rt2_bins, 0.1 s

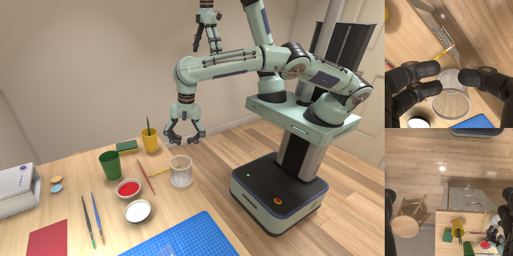R 518 -234 404, 0 0 -100, 0 100 0, 152, tips 0 -92 177, 15 90 178, -15 90 178. L 778 22 123, 7 -2 -100, -83 55 -7, 21, tips 0 24 158, 15 -20 160, -15 -20 160. Camera 1072 600 582, -43 -74 -52, -86 50 0

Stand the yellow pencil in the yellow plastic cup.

0 128 128 128 128 128 128 0 128 128 128 128 128 128 128 128 128 129 126 122 129 129 113 217 128 128 128 128 128 128 128 128 128
